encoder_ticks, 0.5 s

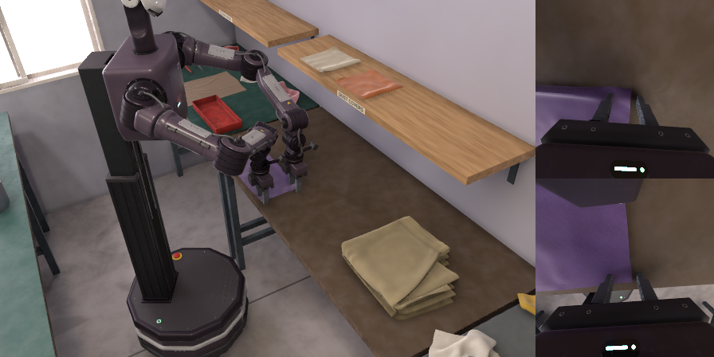R joints 70 22 -103 95 -69 -19 132, 383 -39 13, -1 4 -100, 49 -87 -4, 42. L joints 75 6 -106 63 -70 -5 -3, 500 28 13, -2 4 -100, 49 -87 -4, 42. Torso joints 768. Base. Camera 561 -1494 1176, -8 80 -59, 100 6 -7
2841,2297,880,3131,1261,1827,3552,42,2907,2119,836,2764,1253,1990,2018,42,768,0,0,2048

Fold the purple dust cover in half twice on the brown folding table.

2836,2294,880,3126,1268,1828,3548,34,2904,2118,835,2758,1251,1996,2013,33,767,0,0,2048
